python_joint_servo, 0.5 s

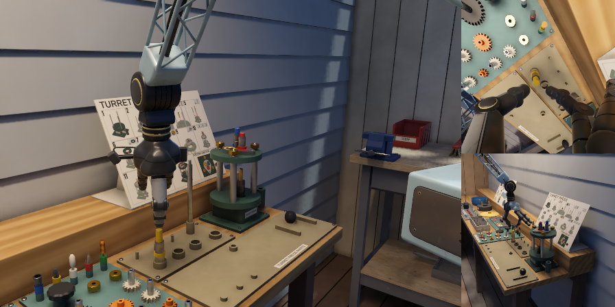R joints -46 54 -27 92 30 37 20, 729 331 139, 9 -2 -100, 96 -26 9, 30, tips 0 -28 175, 30 124 157, 0 25 178, -30 125 157. Torso joints 702. Camera -99 604 488, 85 -47 -24, -48 -88 2
arm.servo_j([-0.797, 0.947, -0.464, 1.605, 0.529, 0.644, 0.358])
arm.gripper.move(0.030)
arm.move_thumb(0.000, -0.028, 0.175)
arm.move_index(0.030, 0.124, 0.157)
arm.move_middle(0.000, 0.025, 0.178)
arm.move_ring(-0.030, 0.125, 0.157)
torso.move(0.702)

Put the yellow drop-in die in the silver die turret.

arm.servo_j([-0.796, 0.952, -0.462, 1.603, 0.529, 0.642, 0.358])
arm.move_ring(-0.030, 0.124, 0.157)
